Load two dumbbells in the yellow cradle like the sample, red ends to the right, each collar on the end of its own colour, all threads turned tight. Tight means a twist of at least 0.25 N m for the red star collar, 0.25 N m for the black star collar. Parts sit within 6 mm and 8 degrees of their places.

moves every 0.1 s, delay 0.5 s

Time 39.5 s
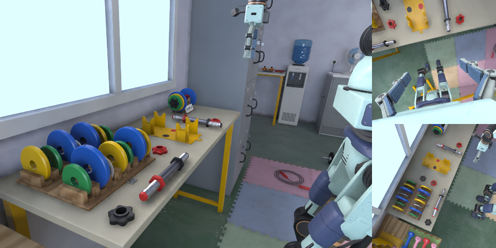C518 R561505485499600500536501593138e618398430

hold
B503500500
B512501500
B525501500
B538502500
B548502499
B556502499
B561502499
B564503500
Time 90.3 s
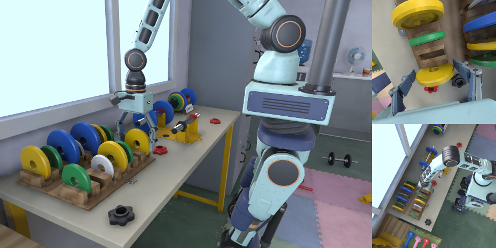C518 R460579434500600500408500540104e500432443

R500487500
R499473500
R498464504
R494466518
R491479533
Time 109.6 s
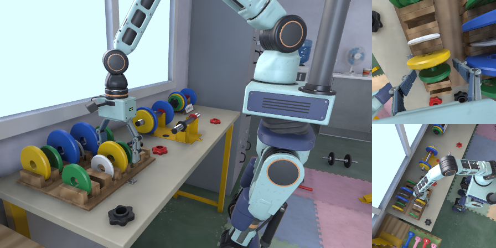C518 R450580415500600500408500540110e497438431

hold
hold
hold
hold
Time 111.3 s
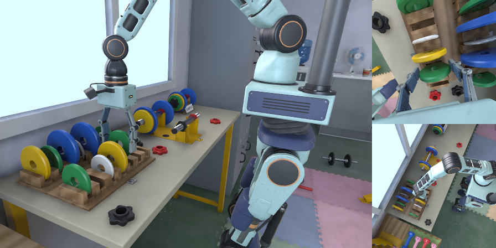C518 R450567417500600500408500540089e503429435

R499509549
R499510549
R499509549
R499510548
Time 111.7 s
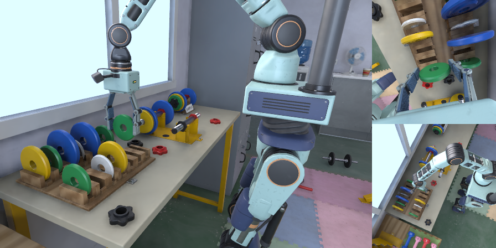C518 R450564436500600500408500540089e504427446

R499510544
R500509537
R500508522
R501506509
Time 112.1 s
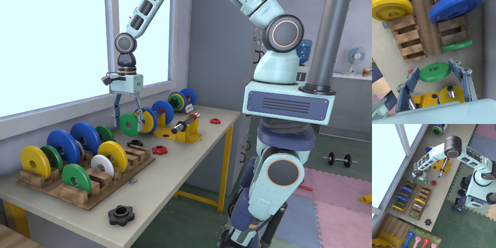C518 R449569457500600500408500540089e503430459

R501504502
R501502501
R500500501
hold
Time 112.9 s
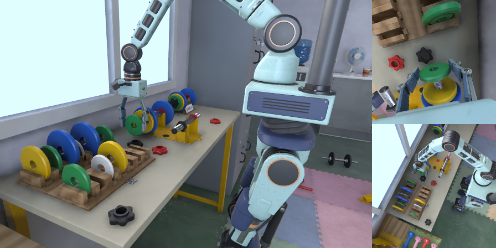C518 R449576474500600500408500540089e502436469

R503496507
R505497510
R506498513
R507498517
R508498519
R508499516
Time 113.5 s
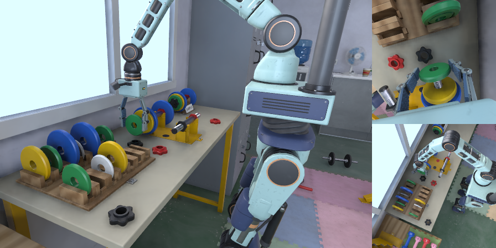C518 R450575475500600500408500540089e502435469

R505499510e501500500
R502498504501500499500e499500496
R500499501501500499514
hold
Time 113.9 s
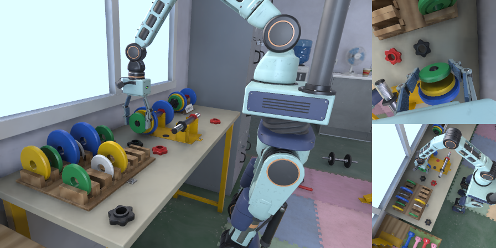C518 R453575482500600500408500540089e504435474

hold
hold
hold
hold
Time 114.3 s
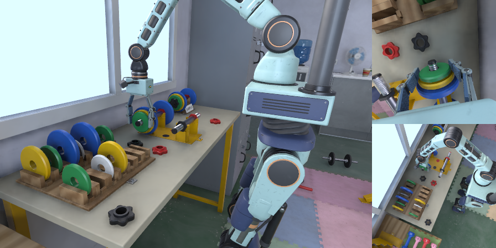C518 R454575485501600500408501540089e505435474

hold
R502500500500500500500
hold
hold
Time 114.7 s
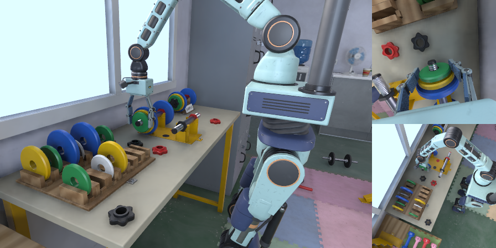C518 R454575485501600500409500540091e505435474

hold
R500495499
R499487499
R499473497
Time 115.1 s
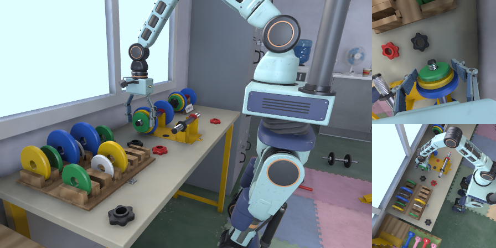C518 R454575485500600500409500541103e505435474

R498464493
R496465481
R494473468
R492485457
R491495450500500500507
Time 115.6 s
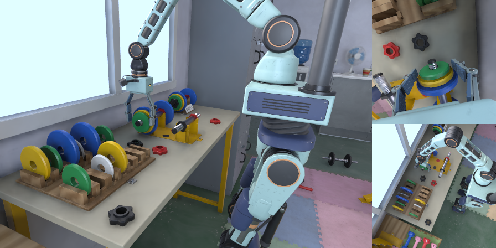C518 R454571485500600500409500541103e508431473

R491500448
R491501448
R490501448
R490501448
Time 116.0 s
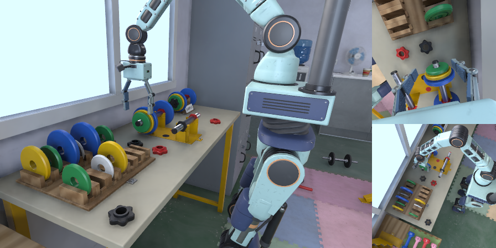C518 R452557474500600501409500540103e511424465

R490500448
R491500448
R491501448
R491501448
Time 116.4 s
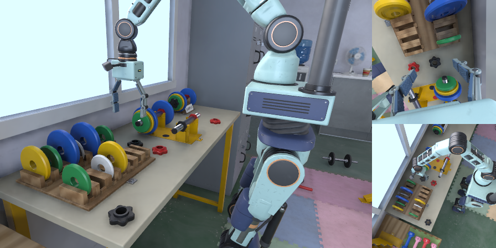C518 R448557452500600501409500540110e508424453

R491500448
R490500448
R490501448
R491501448e495514470
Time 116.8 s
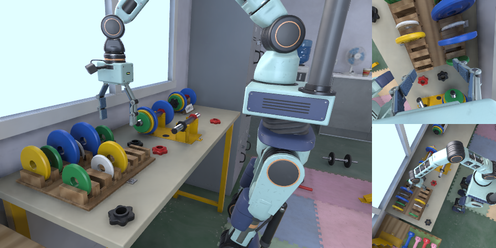C518 R444557429500600501409500541110e504427442

R491501448e496515470
R491502450e496518473
R492510459e495521477
R494518470
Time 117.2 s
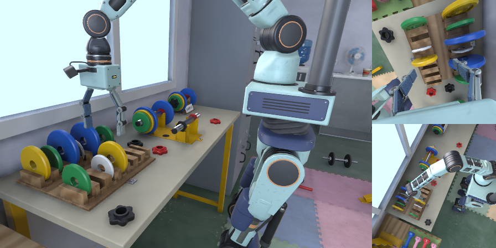C518 R440557407500600501409500541110e501432430

R497518483
R499512495499500501500
R499506501
R500504501
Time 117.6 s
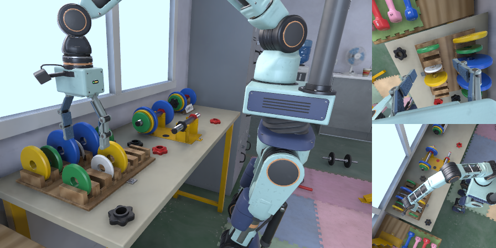C518 R436558384501600500409500540110e499441418

R500503500
hold
hold
hold
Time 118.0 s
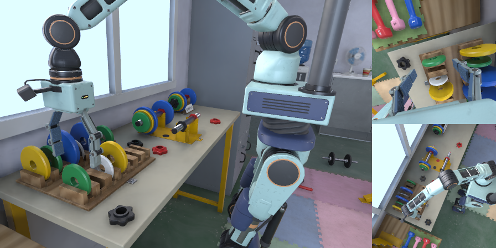C518 R435565378500600500409500541110e497446415

hold
R500506500
R500514500
R500525500
R500530500
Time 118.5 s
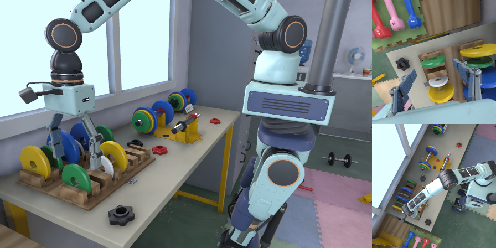C518 R435566378500600500409500541110e497446415

R501527501
R500518500
R500509500
R500503500
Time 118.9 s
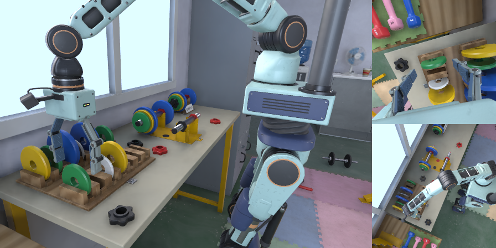C518 R434571378500600500409500541110e495450414

hold
R500499500500500500466
hold
hold
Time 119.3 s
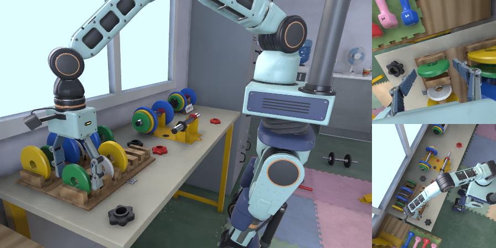C518 R435580379500600500409500541110e493455413

hold
hold
hold
hold
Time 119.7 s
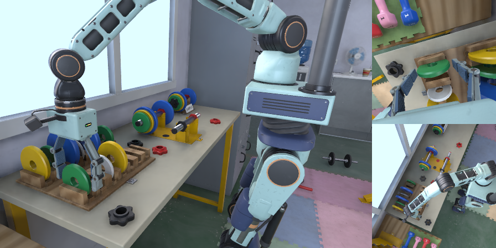C518 R435580379500600500409500541097e493455413

hold
R500493500
R500484500
R499469500
R500456503
R503449511
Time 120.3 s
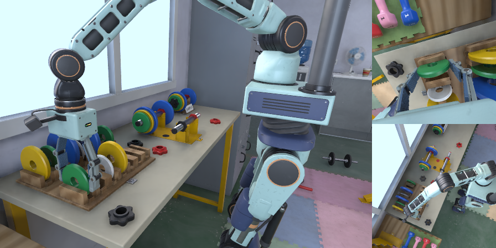C518 R435580379500600500409500541088e493455413

R506450521
R509461534
R512473544
R514485551
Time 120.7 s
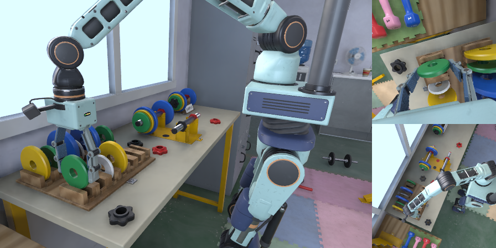C518 R435569379500600500409500540088e496447415

R515492553
R515496554
R515497554
R515497554
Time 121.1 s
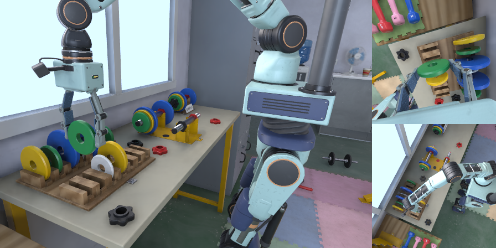C518 R438552393500600500409500540088e503432424

R515496554
R515496553
R516496554
R516497554
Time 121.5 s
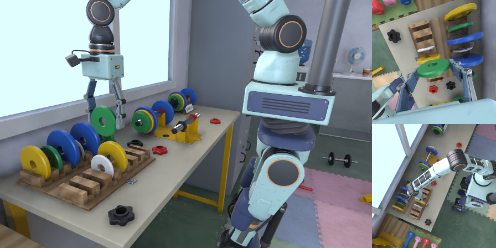C518 R445550416500600500409500540088e508423437

R516497554
R515497553e510495521
R514496553e510496520
R515496553
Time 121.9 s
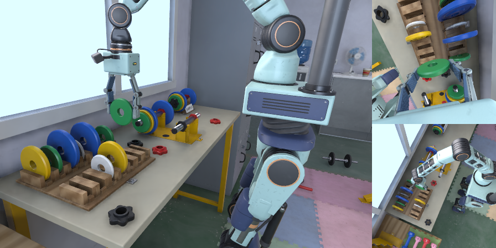C518 R451550439500600500409500540088e513418449

R516496554
R516497554
R515497553
R514497553
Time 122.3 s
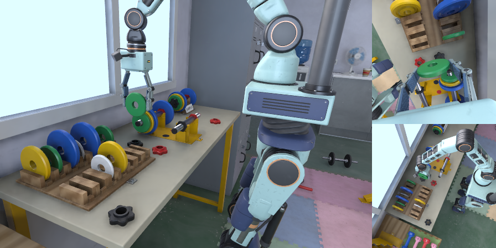C518 R458549462500600500409500540088e518415459

R515496554
R515496554
R515497553
R515497553
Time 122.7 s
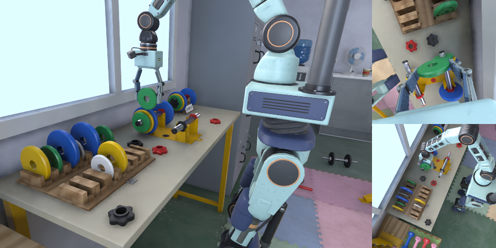C518 R465548486500600500409500540088e523415470

R515497554
R515497554
R515498554
R514506551
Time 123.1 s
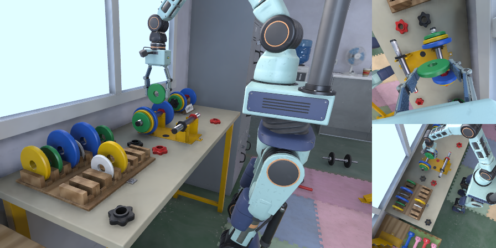C518 R471547509500600500409500540088e528417480

R513516548
R509531536
R506543522
R501547506
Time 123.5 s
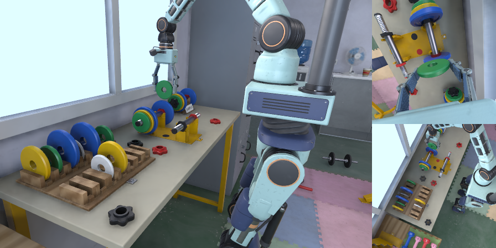C518 R478547533500600500408500540088e531421491

R498543497e484525509
R497530494
R498516496
R500506498500500500500
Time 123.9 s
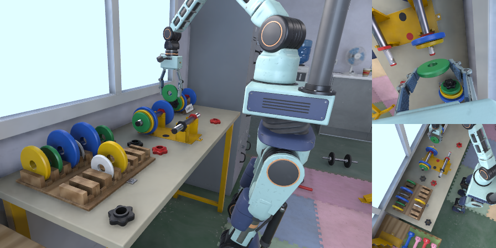C518 R482560549500600500409500540088e530433503

R500503498
hold
R500499499
hold
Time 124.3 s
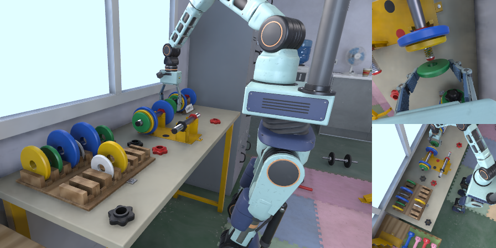C518 R481574548500600500409500540088e526441506

hold
hold
R499498495
R497497489
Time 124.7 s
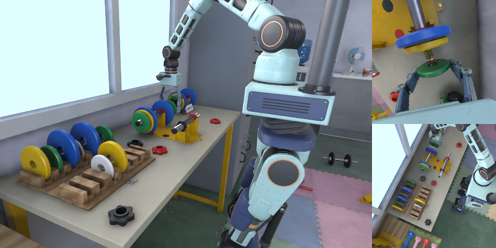C518 R481575548500600500409500540088e525442506

R493498482
R491498479
R490498478
R494498485
R497498492
R499499497500500500514
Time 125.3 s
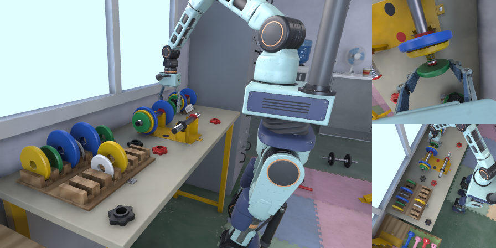C518 R480575544500600501409500541089e524440504

hold
hold
hold
hold
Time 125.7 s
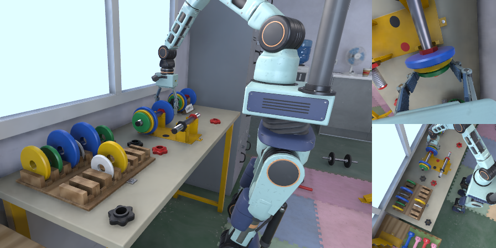C518 R477575537500600501409500541088e522439501

hold
R500494501
R501486502
R502472503
